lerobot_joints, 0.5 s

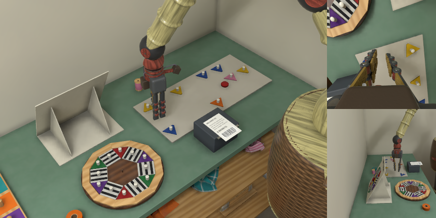R joints -4 36 33 82 1 29 -54, 630 47 83, 0 1 -100, 85 -53 0, 24. Torso joints 369. Camera -23 866 1066, 44 -58 -68, -82 -57 -5
{"j1.pos": -4.2, "j2.pos": 36.1, "j3.pos": 32.7, "j4.pos": 81.7, "j5.pos": 0.8, "j6.pos": 29.2, "j7.pos": -54.4, "grip.pos": 18, "t1.pos": 368.7}

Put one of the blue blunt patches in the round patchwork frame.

{"j1.pos": 10.3, "j2.pos": 37.8, "j3.pos": 31.8, "j4.pos": 79.2, "j5.pos": 0.0, "j6.pos": 30.9, "j7.pos": -62.9, "grip.pos": 18, "t1.pos": 368.7}
